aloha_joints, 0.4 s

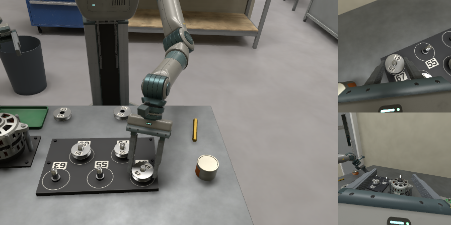R joints 12 101 -53 143 -55 -49 -42, 515 -404 257, 97 21 -7, 20 -97 -12, 128. L joints 64 1 -50 47 -139 65 8, 887 -2 42, 48 -24 -85, -44 -90 0, 67. Torso joints 697. Camera 1419 -130 718, -73 27 -63, 28 96 8
[1.124, 0.025, -0.876, 0.816, -2.431, 1.128, 0.134, 0.52, 0.213, 1.765, -0.929, 2.491, -0.955, -0.854, -0.741, 1.00, 0.697]

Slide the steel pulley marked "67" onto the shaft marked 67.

[1.124, 0.024, -0.877, 0.814, -2.431, 1.126, 0.134, 0.66, 0.213, 1.764, -0.928, 2.491, -0.954, -0.854, -0.742, 1.00, 0.697]
